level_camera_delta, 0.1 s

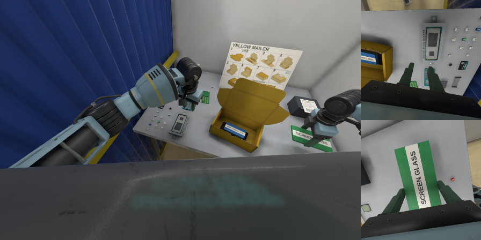R 570 474 276, 20 98 0, -37 7 -93, 83. L 44 436 418, 7 99 12, -84 -1 54, 35. Base. Camera 1436, 0 79 61, 100 0 0

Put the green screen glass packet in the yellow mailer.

R449488481501504503498 L500500500 B500500500
